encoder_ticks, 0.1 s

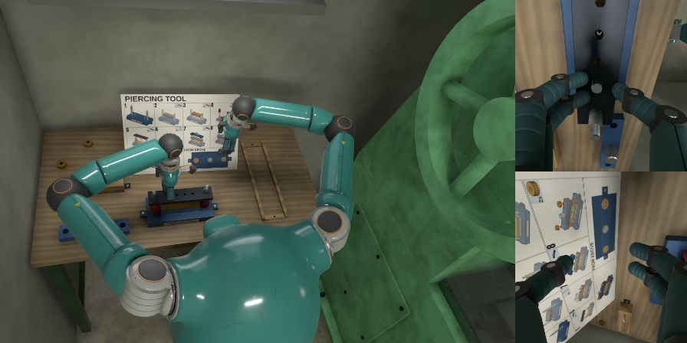R joints 98 58 -77 102 86 -77 -105, 526 -136 203, 33 7 -94, -93 16 -32, 60, tips 0 -39 145, 12 38 147, -12 38 146. L joints 84 46 -66 108 89 -94 69, 406 87 123, -1 2 -100, -99 16 2, 24, tips 0 21 146, 12 -22 147, -12 -20 147. Torso joints 486. Base. Camera -326 287 1216, 52 -37 -77, -38 -91 18
3163,2713,1176,3207,3022,1174,852,60,0,-39,145,12,38,147,-12,38,146,3006,2570,1295,3271,3056,973,2837,24,0,21,146,12,-22,147,-12,-20,147,486,0,0,2048

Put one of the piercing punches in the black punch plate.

3164,2713,1176,3207,3022,1174,852,61,0,-40,145,12,39,147,-12,39,146,3040,2584,1304,3268,3094,959,2832,23,0,21,146,12,-20,147,-12,-19,147,486,0,0,2048
